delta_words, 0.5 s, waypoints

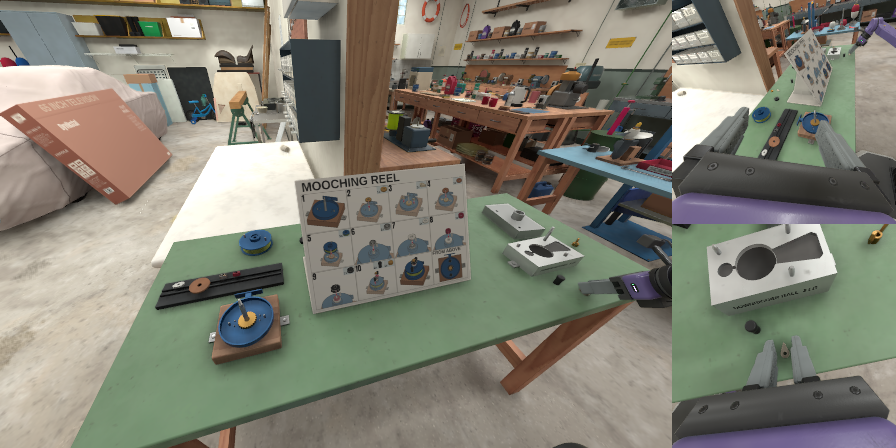R 656 467 372, -12 81 58, 98 0 20, 23. L -427 177 199, 71 32 63, 52 36 -77, 94. Base. Camera 494, 0 58 81, 100 0 0

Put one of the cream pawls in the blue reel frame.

R down 6 away 2 tipaway 0 L right 0 B500500500
